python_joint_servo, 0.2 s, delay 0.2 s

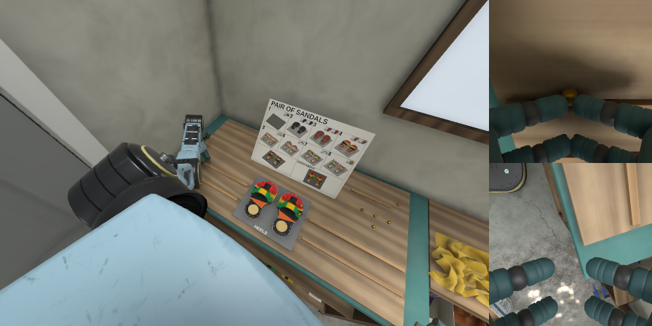R joints -16 71 -17 127 48 -69 44, 343 -313 959, 17 1 -99, 99 -1 17, 22, tips 19 -19 109, 19 19 109, -19 19 109, -19 -18 109. L joints 19 26 49 53 -6 -93 52, 299 603 865, -20 -5 -98, 26 -97 0, 2, tips 19 9 108, 19 -10 108, -19 -6 108, -19 7 108. Torso joints 873. Base. Head 47 53. Camera 103 55 1564, 41 44 -80, 73 -68 0
right.servo_j([-0.275, 1.242, -0.290, 2.225, 0.839, -1.209, 0.770])
right.gripper.move(0.022)
right.move_thumb(0.019, -0.019, 0.109)
right.move_index(0.019, 0.019, 0.109)
right.move_middle(-0.019, 0.019, 0.109)
right.move_ring(-0.019, -0.018, 0.109)
left.servo_j([0.327, 0.445, 0.849, 0.921, -0.100, -1.629, 0.903])
left.gripper.move(0.002)
left.move_thumb(0.019, 0.009, 0.108)
left.move_index(0.019, -0.010, 0.108)
left.move_middle(-0.019, -0.006, 0.108)
left.move_ring(-0.019, 0.007, 0.108)
torso.move(0.873)
base.move(0.000, 0.000, 0.000)
head.move(0.817, 0.926)

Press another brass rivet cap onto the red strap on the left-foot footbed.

right.move_ring(-0.019, -0.018, 0.108)
left.servo_j([0.303, 0.418, 0.844, 1.058, -0.098, -1.727, 0.880])
left.gripper.move(0.000)
left.move_thumb(0.019, 0.006, 0.106)
left.move_index(0.019, -0.006, 0.106)
left.move_middle(-0.019, -0.002, 0.106)
left.move_ring(-0.019, 0.003, 0.106)
